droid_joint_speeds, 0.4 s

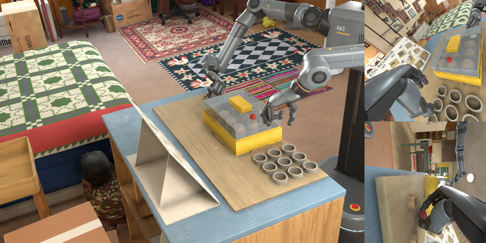R joints 32 99 -83 88 26 58 -13, 513 -459 807, 77 19 -60, -5 97 23, 6, tips 15 29 123, 25 60 125, 6 44 67, -13 41 59. L joints 95 49 -85 77 113 -50 -14, 696 53 973, 0 0 -100, -56 83 0, 51, tips 17 -13 124, 27 -80 124, 6 -80 125, -13 -40 67. Torso joints 561. Base. Camera 1677 761 1704, -54 -67 -51, -74 66 -9

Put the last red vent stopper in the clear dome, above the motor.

[0.02, 0.09, 0.03, 0.08, -0.02, -0.01, 0.06, 1.00, 0.000, 0.000, 0.000, 0.000, 0.000, 0.000, 0.000, 0.003, -0.008, 0.000, 0.002, -0.003, 0.00, 0.00, 0.00, 0.01, 0.00, 0.00, 0.00, 0.48, 0.000, 0.000, 0.000, 0.000, 0.000, 0.000, 0.000, 0.000, 0.000, 0.000, 0.000, 0.000, 0.000, 0.000, 0.000, 0.000]
